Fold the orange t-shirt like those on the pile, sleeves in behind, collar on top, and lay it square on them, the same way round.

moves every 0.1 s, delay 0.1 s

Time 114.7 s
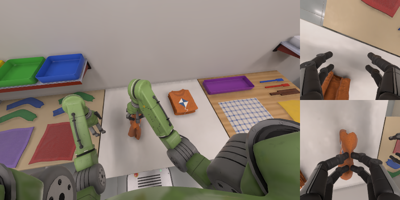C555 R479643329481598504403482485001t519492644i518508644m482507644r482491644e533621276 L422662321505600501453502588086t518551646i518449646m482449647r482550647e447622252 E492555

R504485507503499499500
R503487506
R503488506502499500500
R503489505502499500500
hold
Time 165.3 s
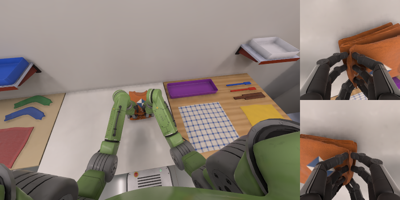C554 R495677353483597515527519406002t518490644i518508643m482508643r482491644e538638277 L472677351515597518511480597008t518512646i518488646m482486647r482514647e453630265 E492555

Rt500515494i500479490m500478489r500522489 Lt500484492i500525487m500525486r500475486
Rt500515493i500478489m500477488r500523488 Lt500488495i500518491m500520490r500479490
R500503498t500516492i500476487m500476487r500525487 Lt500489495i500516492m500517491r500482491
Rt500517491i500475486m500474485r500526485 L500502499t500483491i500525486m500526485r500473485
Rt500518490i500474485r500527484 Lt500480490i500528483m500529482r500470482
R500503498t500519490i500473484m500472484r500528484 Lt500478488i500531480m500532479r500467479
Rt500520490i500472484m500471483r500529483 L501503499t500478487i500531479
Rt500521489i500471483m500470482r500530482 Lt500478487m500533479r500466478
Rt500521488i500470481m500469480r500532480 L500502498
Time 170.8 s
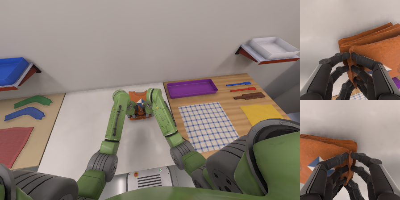C554 R495676353483597515527519406001t518491644i518508644m482507644r482491644e538638277 L472676351515597518510481598000t518509644i518493644m482492644r482509645e453630265 E492555

R500487501500501501500 L500487500500497499500
R500486501500502501500 L500485500500497499500
R500485501 L500485501500497499500
R500484502501501501500 L499484502501497500500
R500483503501501501500 L499484502
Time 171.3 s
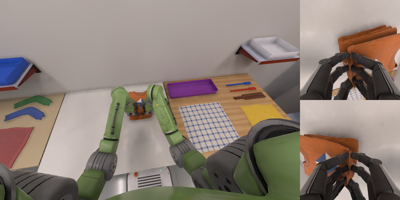C555 R495669354482597515524519405001t518491644i518508644m482507644r482491644e538636279 L472669352515597519505480598000t518509644i518493644m482492644r482509645e453628266 E492555

R499483504 L499483503501498500500
R499482505501501500500 L499482504501497500500
R499481505 L499481505501497500500
R499481505501501500500 L499481505501498500500
R499480507501501501500 L499480506501498500500
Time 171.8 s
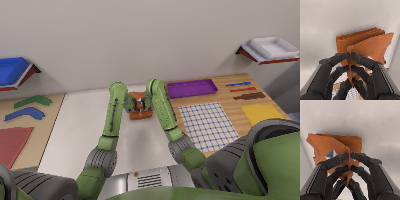C555 R494660356481597517522521405001t518491644i518508644m482507644r482491644e536633282 L472660354514597521501478598000t518509644i518494644m482492644r482509645e453625268 E492555

R499480508501501501500 L498480506501497500500
R498481508501501500500 L498480507501497500500
R498480509502501500500 L498480508501497500500
R498481509502501500500 L498481509501497500500
R498481511 L498481510502497500500
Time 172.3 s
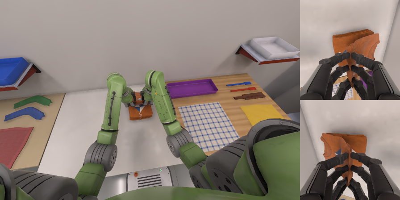C555 R494650361481596520520524405001t518491644i518508644m482507644r482491644e534628287 L471650358513596523496477597000t518509644i518494644m482493644r482509645e454620272 E492555

R498481512501501500500 L497481511502497500500
R498481513502501501500 L497481512502497500500
R497481513502501501500 L497482513502497500500
R497482514 L497482514
R497483515502501500500 L497482514501498500500
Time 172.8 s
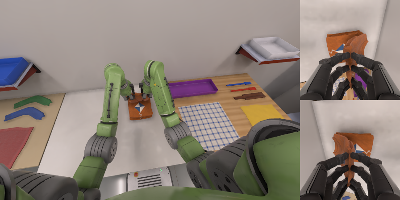C555 R492640369480595522519526405001t518491644i518508644m482507644r482491644e531623294 L469640365512595527491474596000t518509644i518494644m482493644r482509645e454615278 E492555

R497484515 L497483514502497500500
R497484515502501501500 L497485514502497500500
R497485515 L497485514502498500500
R498486514502500500500 L497486514502498500500
R498486515502500500500 L497487514502498501500
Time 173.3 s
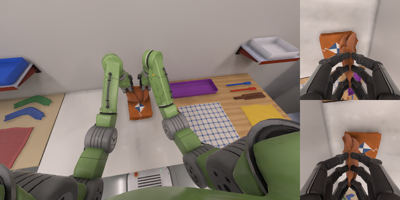C555 R490633377480595525518528406001t518491644i518508644m482507644r482491644e529617302 L467632374511595530487471595000t518509644i518494644m482493644r482509645e454609286 E492555

R497487515502500501500 L497488514502499501500
R497488515502500501500 L497487514502499500500
R498489514502500500500 L497488513502499500500
R498489513502500500500 L497489513502499500500
R497489513502500501500 L497490513502499500500
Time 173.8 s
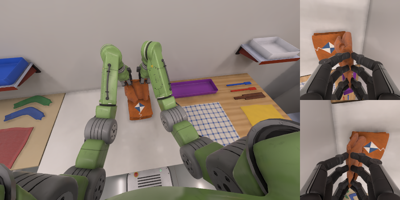C555 R489627386480594527518531407001t518491644i518508644m482507644r482491644e526611309 L465626382510594533485469594000t518509644i518494644m482493644r482509645e454605292 E492555

R497490513502500501500 L498491513502499500500
R498491513502500500500 L498491512
R498492512502501500500 L498492511501498500500
R498492511 L498493511
R498493510501500501500 L498493510502499500500
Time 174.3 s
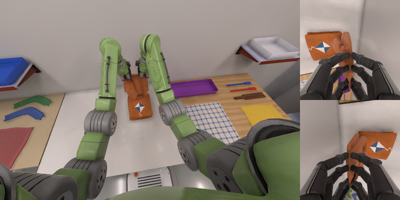C555 R487622393479593530517533407001t518491644i518508644m482507644r482491644e525606314 L464622389509593535483467593000t518509644i518494644m482493644r482509645e454600298 E492555

R499494510 L498493509
R499495508502500500500 L498495508
R500496504 L499496505501499501500
hold
hold
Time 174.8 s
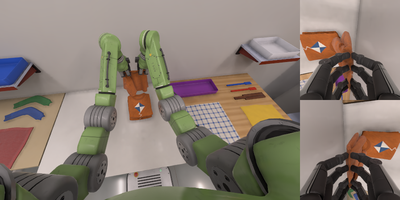C555 R486620398479593531517535408001t518491644i518508643m482507644r482491644e524603317 L463620393508593536483465592000t518509644i518494644m482493644r482509645e454597302 E492555

R500499498
hold
hold
L500500498
hold
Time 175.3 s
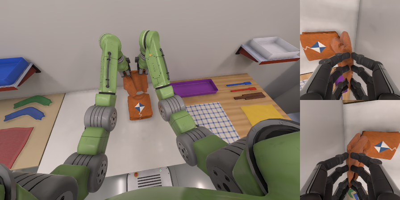C555 R486620398479593531517535408001t518491644i518508643m482507644r482491644e524603317 L463620393508593537482465592000t518509644i518494644m482493644r482509645e454598302 E492555

hold
hold
hold
hold
hold
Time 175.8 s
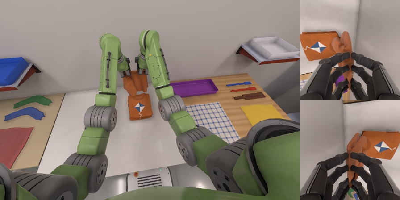C555 R486620398479593531517535408001t518491644i518508643m482507644r482491644e524603317 L463620393508593537482465592000t518509644i518494644m482493644r482509645e454598302 E492555

hold
hold
hold
hold
hold
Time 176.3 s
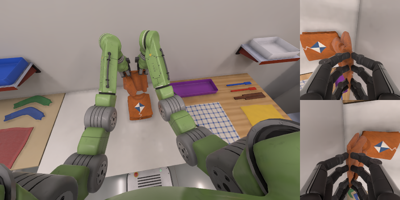C555 R486620398479593531517535408001t518491644i518508643m482507644r482491644e524603317 L463620393508593537482465592000t518509644i518494644m482493644r482509645e454598302 E492555

hold
hold
hold
hold
hold
hold
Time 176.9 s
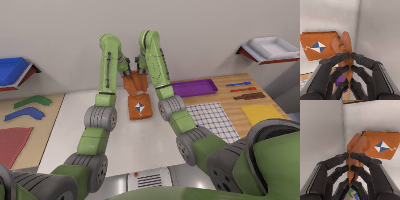C555 R486620398479593531517535408001t518491644i518508643m482507644r482491644e524603317 L463620393508593537482465592000t518509644i518494644m482493644r482509645e454598302 E492555

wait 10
R501499503 L500499503
R501500507501500501500 L500499507501500500500
R500500510502501501500 L500500510502500500500
R500501510 L500501510502500500500
R500501510502500500500m500469480 L500501510502500500500
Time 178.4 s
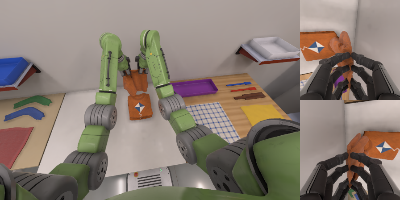C555 R486620401478592533517536408001t518491644i518508643m482507644r482491644e524603319 L463620396508592538483464592000t518509644i518494644m482493644r482509645e454597304 E492555

R500501510503500501500 L499501510503500500500
R500502510503501501500 L499503510503500500500
R500503510 L499503510503500500500
R499504510502501500500 L499504510503500500500
R499504510503500501500 L499504510503500501500
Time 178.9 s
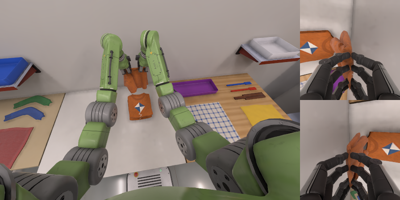C555 R486622407478591536515539409001t518491644i518508643m482507644r482491644e524602321 L463622403508591541483461590000t518509644i518494644m482493644r482509645e454597306 E492555

R498506510503500501500 L499506510
R499508510 L498508510502499500500
R499510509503501500500 L498511510503499500500
R499512508 L498513508
R499514502502500501500 L499513502502500500500
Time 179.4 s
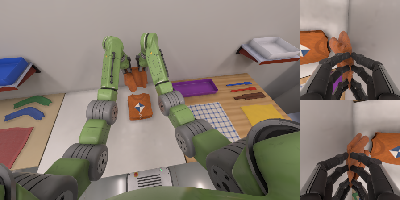C555 R485626413478589539515543411001t518491644i518507643m482507644r482491644e524602322 L462626409507589545482457589000t518509644i518494644m482493644r482509645e454598308 E492555

R501513496 L500513496
R502513490 L502513489
R503511486 L503511485
R503508483 L503508483
R503505482 L503505483
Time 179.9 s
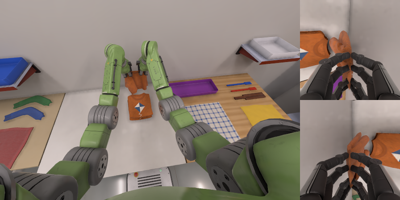C555 R485633411477588541514544412001t518491644i518507643m482507644r482490644e525608319 L462633407507588546482456588000t518509644i518494644m482493644r482509645e454604305 E492555

R503503481 L503503482
R504503480 L504503480500500500500
R504503479 L504503479
R504502479 L504502478
R504503479 L504502479
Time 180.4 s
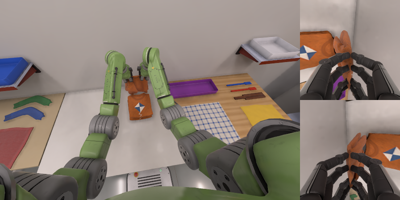C555 R487636402477588541514545412001t518491644i518507643m482507644r482490644e527616312 L464636398507588547482455588000t518509644i518494644m482493644r482509645e454610297 E492555

R504503479 L504503479
R503503479 L503504479
R503503479 L503503479
R504504480 L504503480
R504504480 L504504480e501510486
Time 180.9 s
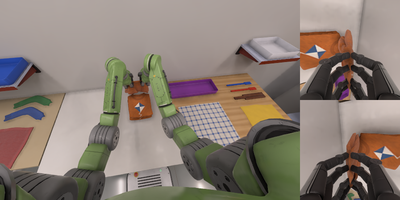C555 R489638391477588541514545412001t518491644i518507643m482507644r482490644e529622304 L466638387507588547482455588000t518509644i518494644m482493644r482509645e455616288 E492555

R504504479 L504505479e501511485
R503505479501500500500 L503506479500500500500e500510484
R503506480 L503506480e500509483
R504507480 L503507480501500500500e500509483
R504508481 L504508481e500510483
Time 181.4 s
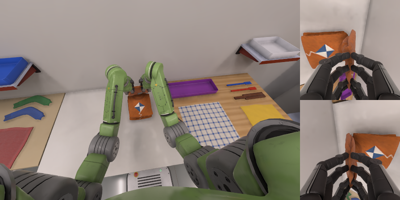C555 R491640381477588542514546412001t518491644i518507643m482507644r482490644e531627296 L467640377507588547482455587000t518509644i518494644m482493644r482509645e455620279 E492555

R503509481500501500500 L504508481
R503510482501501500500 L503509482
R503510483501500500500 L502510483501500500500
R503511483 L503511483
R503511484 L503512484
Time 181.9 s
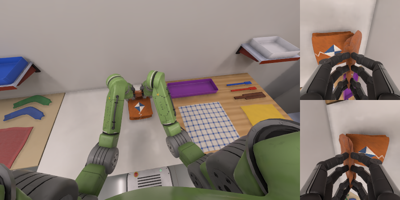C555 R493644372477587543514547413001t518491644i518507643m482507644r482490644e534632287 L469644368507587548483453587000t518509644i518494644m482493644r482509645e454625270 E492555

R503512485501500500500 L503512485
R502513486 L503513486501499500500
R502513486 L502513486
R502513487 L502513487
R502513487501500501500 L502512488
